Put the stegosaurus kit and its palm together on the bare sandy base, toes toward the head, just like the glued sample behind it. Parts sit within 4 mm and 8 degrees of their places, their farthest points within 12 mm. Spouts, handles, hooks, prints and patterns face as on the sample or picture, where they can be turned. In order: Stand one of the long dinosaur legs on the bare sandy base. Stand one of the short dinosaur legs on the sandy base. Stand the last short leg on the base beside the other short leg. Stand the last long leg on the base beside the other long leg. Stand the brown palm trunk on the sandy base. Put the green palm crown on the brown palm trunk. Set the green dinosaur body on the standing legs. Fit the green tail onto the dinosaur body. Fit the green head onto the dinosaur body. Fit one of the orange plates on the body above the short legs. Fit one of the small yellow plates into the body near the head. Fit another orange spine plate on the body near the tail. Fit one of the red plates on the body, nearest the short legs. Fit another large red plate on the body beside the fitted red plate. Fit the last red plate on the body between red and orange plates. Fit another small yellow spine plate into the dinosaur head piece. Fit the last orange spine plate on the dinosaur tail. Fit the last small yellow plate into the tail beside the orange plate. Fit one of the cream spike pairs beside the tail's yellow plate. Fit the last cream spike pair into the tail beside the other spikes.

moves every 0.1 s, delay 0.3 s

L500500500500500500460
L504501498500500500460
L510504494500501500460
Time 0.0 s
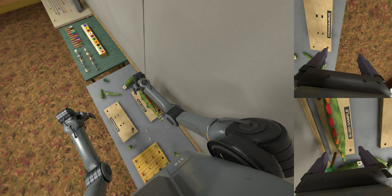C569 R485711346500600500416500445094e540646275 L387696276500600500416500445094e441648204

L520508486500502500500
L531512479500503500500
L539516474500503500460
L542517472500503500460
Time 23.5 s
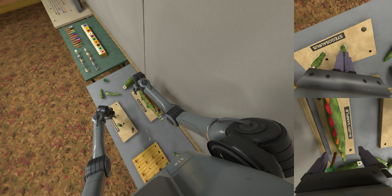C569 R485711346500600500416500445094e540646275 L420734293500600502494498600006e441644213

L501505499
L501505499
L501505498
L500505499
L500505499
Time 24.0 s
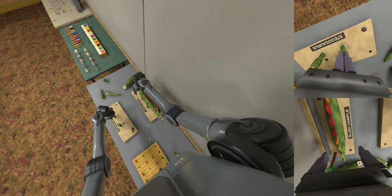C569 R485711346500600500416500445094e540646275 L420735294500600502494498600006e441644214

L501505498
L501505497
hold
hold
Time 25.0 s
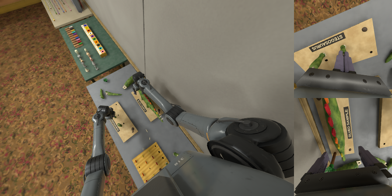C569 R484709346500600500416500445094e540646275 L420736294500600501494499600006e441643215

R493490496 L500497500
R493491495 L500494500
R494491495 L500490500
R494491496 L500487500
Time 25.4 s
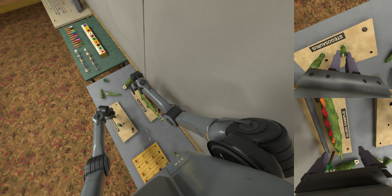C569 R481705344500600500416500445094e539646274 L420736294500600501494499600020e441643215

R494491496 L500488500
R493491496 L500492500
R494492496
R494492496
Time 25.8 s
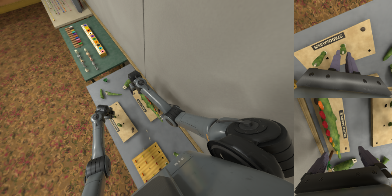C569 R478701342500600500416500445094e539645274 L420731294500600501494499600020e441644213

R495492497 L500500500
R496494497
R497496498
R498498499
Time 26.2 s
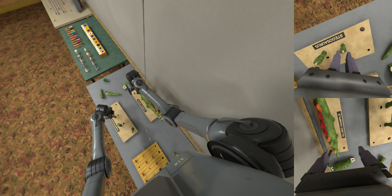C569 R476697340500600500416500445094e538645274 L420730294500600501494499600020e442645212

hold
hold
hold
B500501502
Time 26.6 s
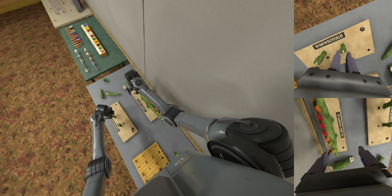C569 R474695339500600500416500445094e537645274 L420730294500600501494499600020e442645212

B500505509
B499510520
B499515531
B499520540
B498524548
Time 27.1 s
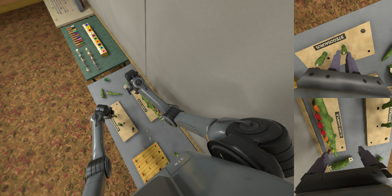C569 R473695339500600500417500444094e537645274 L419730293500600501494499600020e442645212

B497528556
B497531563
B496534569
B496536574
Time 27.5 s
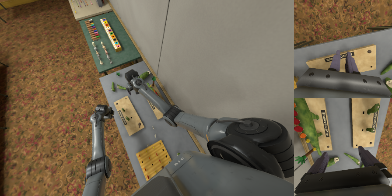C569 R468687336500600500418500442094e535637273 L415721288500600501491499600020e441637210

B496538576
B496538577
B495538578
B495538577
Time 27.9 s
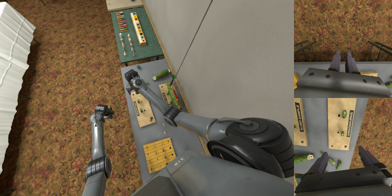C569 R469693337500600500419500441094e538642275 L416727289500600501490499599020e444643212

B496537574
B496534570
B497531565
B497528558
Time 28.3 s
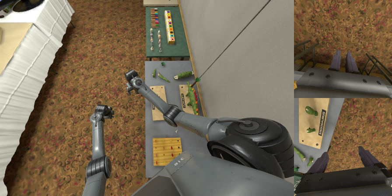C569 R474690337500600500419500442094e543640276 L421724289500600501490499600020e448640213

B498525550
B498521542
B499516532
B500511522
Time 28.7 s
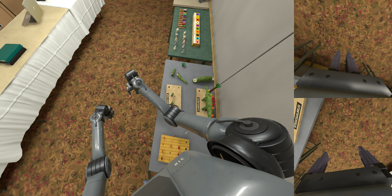C569 R476691343500600500418500443094e544640281 L423725296500600501491499600020e449640218

B500506512
hold
hold
hold
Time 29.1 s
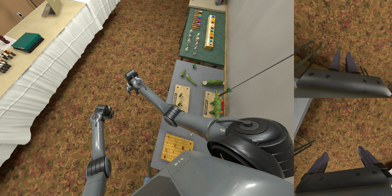C569 R473691340500600500417500444094e538640276 L420725293500600501493499600020e444640213

hold
hold
hold
hold
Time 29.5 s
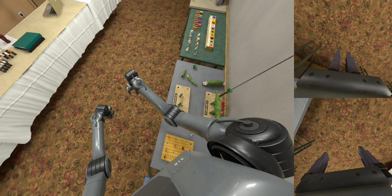C569 R475690342500600500417500444094e538640277 L421724295500600501493499600020e444640214

R504501494500500500460
R510502487500500500460
R520504475500500500460
R527506466500499500500
R531508460
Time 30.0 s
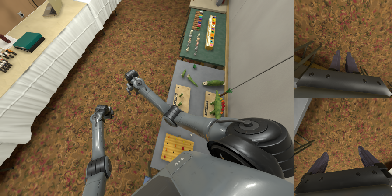C569 R475690341500600500417500444094e539640276 L420724295500600501493499600020e444640214

R532507459499499500460
R532506459500499500460
R532507458500499499472
R532507458
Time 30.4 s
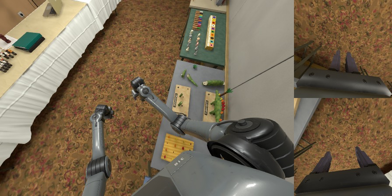C569 R486692327500600500418500443068e551647265 L421724295500600501493499600020e444640214

R532507458
R533507458499499500500
R533507459
R532507459500499500500
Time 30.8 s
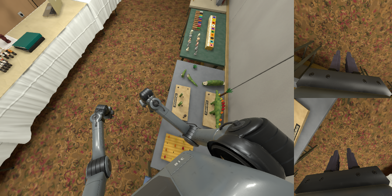C569 R500695308500600501418500442026e569651250 L420724295500600501493499600020e444640214

R532507458
R532507458
R532507458
R532507459500499500500
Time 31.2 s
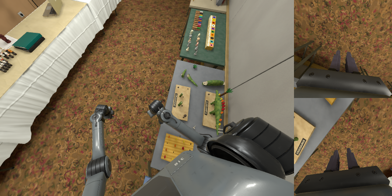C569 R515698290500600500419500441026e587648236 L420724295500600501493499600020e444640214

R533507458
R533507458499499500500
R532507459
R531507459500499500500
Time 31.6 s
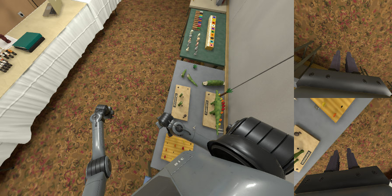C569 R529701271500600501420500440026e608638227 L420724295500600501493499600020e444640214

R531506459
R532506458500499500500e527478559
R532507457e513486545
R533507456e506492523
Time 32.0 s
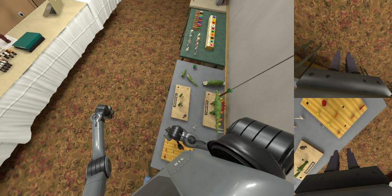C569 R543704253500600500421500439026e628625231 L420724295500600501493499600020e444640214

R533507457499499499500e505493504
R533506458
R532506458500499500500
R533507458e505493490
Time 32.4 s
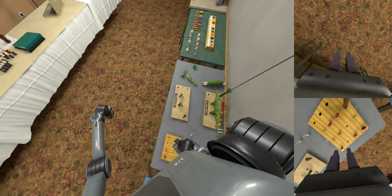C569 R558707234499600500421500439026e635618251 L420724295500600501493499600020e444640214

R532507458500499500500e504494490
R531507460e504494487
R529508461
R524511469500499500500
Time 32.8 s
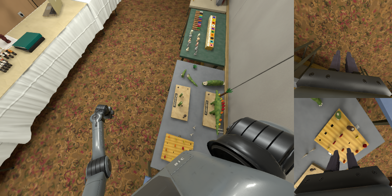C569 R573710215500600500422500438026e638614247 L421724295500600501493499600020e444640214

R519513476
R512516484
R507518491
R503519497
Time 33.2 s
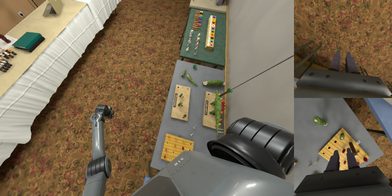C569 R585714199500600500423500436026e639612241 L421724295500600501493499600020e444640214

R500517500
R499511501
R500506500
R500503499
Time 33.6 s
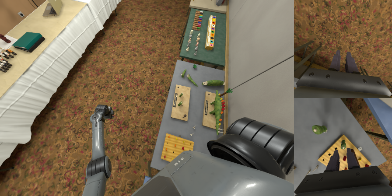C569 R589722194500600500423500436026e638614238 L421724295500600501493499600020e444640214

hold
R500500500
hold
hold
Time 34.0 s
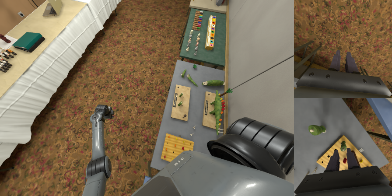C569 R589725194500600500423500436026e637615238 L421724295500600501493499600020e444640214

hold
R500502500
R500504500500501500500
R499508500
R500511500500502500500
R500511500500502500500
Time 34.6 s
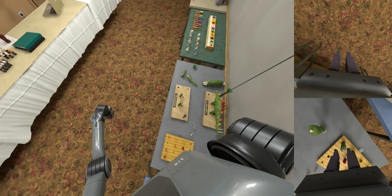C569 R589726194500600500423500436026e637615238 L421724295500600501493499600020e444640214

R500509500500502500500
R499506500
R499503500
R500501500
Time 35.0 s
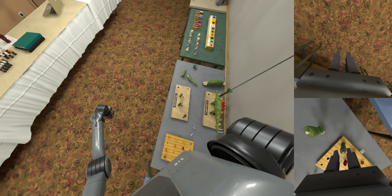C569 R589730194500600500421500438026e636617237 L420724295500600501493499600020e444640214

hold
hold
R500500500500500500474
hold
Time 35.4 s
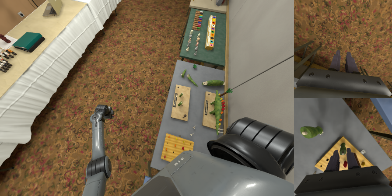C569 R589731194500600500421500439026e635617236 L421724295500600501493499600020e444640214

hold
hold
hold
hold
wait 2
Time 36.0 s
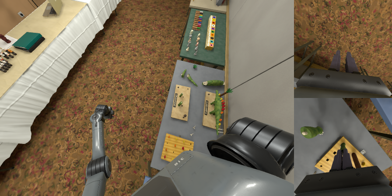C569 R589732194500600500421500439006e635617236 L420724295500600501493499600020e444640214

R500497500
R500493500
R500488501
R501484504
R501484512e507493514
R502487522
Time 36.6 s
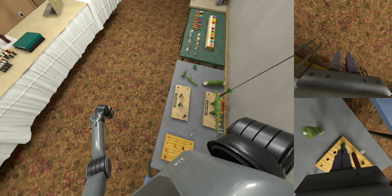C569 R589730194500600500421500439006e635617237 L420724295500600501493499600020e444640214

R502491536
R503494546500499500500
R503495552
R503496553500499500500
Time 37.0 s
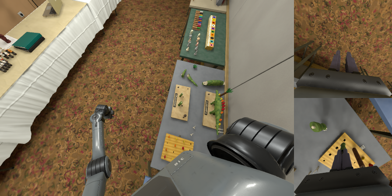C569 R589723200500600500421500439006e638613242 L420724295500600501493499600020e444640214

R503496554
R503496554500499500500
R503497554
R503497553500499500500
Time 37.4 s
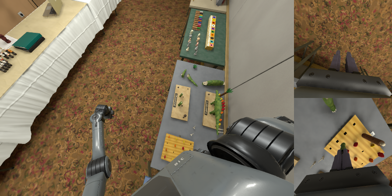C569 R590721221500600500421500438006e642606259 L421724295500600501493499600020e444640214

R503496553
R504496554499499500500
R504496554
R504497554500499500500
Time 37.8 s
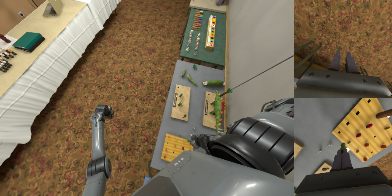C569 R592719245500600500422500437006e642596276 L420724295500600501493499600020e444640214

R503497553500498500500
R503496553
R503496554
R503497554500499500500
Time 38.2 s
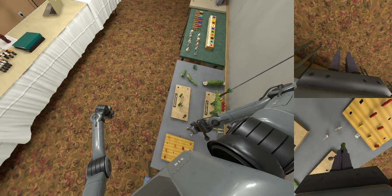C569 R593718269500600500423500436006e639587287 L420724295500600501493499600020e444640214

R503497553
R503496553500499500500
R503496554
R503496554500499500500
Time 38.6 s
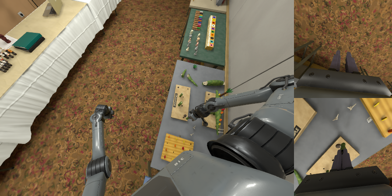C569 R594716293500600500424500435006e637583293 L420724295500600501493499600020e444640214

R503497553
R503497553501499499500
R503497552501498499500
R503499549
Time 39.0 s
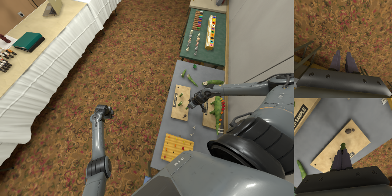C569 R596714317499600499425499434006e636585295 L420724295500600501493499600020e444640214

R502503541
R501508531
R501514521500499500500
R501518512
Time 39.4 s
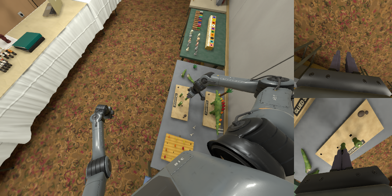C569 R597713340500600500426500432006e631594297 L421724295500600501493499600020e444640214

R501519505
R500518502
R500513500
R500508500
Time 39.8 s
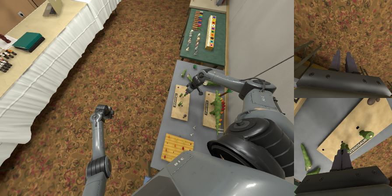C569 R598719350500600499427499432006e624603299 L420724295500600501493499600020e444640214

R501503500
hold
R500500500
hold
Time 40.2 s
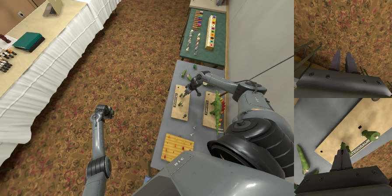C569 R598725350500600500427500432006e621608299 L420724295500600501493499600020e444640214

hold
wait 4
R501502500501503500500
R501503500501505500500
R500504500
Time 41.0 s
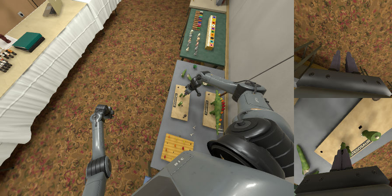C569 R598725350500600500427500432006e621608299 L420724295500600501493499600020e444640214

R500504500
R500504500
R501504499
R500504499
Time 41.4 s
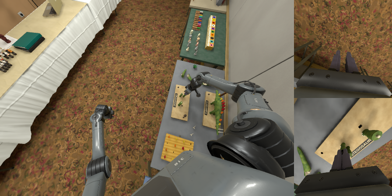C569 R598727350500600501424500435006e621609298 L420724295500600501493499600020e444640214

R500504498
hold
R500503499
hold
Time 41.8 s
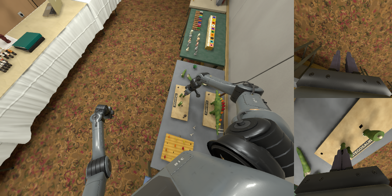C569 R598728350500600501424501435006e620610298 L421724295500600501493499600020e444640214

hold
R499504498
R499505498
R499506498
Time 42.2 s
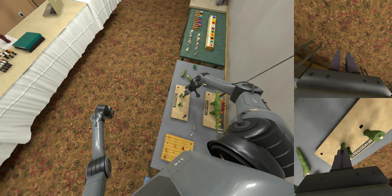C569 R598728350500600501424500435006e620610298 L421724295500600501493499600020e444640214

R500506498
R500506498
R499506498
R499506498
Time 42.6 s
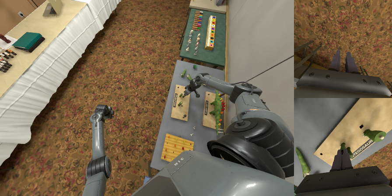C569 R598729350500600501424501435006e619611298 L421724295500600501493499600020e444640214

R499506497
hold
hold
R499503498
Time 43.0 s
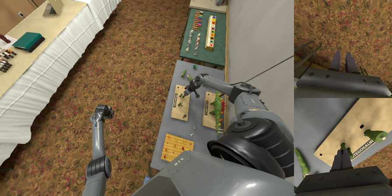C569 R598730350500600501424501435006e618611298 L421724295500600501493499600020e444640214

R499502499499500500514
R500501499
R500500500500500500500
hold
R500499500
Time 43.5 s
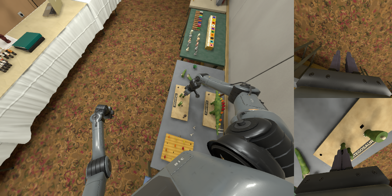C569 R598730350500600501424501435006e618611298 L421724295500600501493499600020e444640214

R499496501
R500492500
R500487499
R501483497500499500506
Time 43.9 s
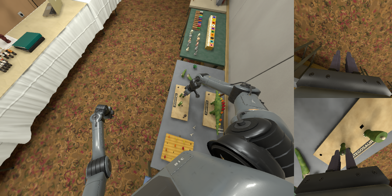C569 R598730350500600501424501435020e618611298 L420724295500600501493499600020e444640214

R502484488500495500500e516480499
R503488478500492500500
R504494465500488500500
R504498456500484500500
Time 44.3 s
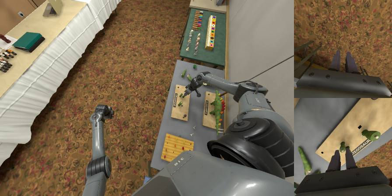C569 R598724349500600501425501434020e622607298 L420724295500600501493499600020e444640214

R506501451499482500500
R506501450499481501500
R505501450500481501500
R505502450500481500500
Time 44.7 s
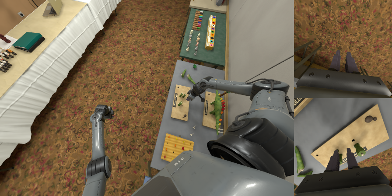C569 R600722333501600501440501420026e631597295 L420724295500600501493499600020e444640214

R506502449500481500500
R506501449500481500500
R506501450500482500500
R505500450500482500500
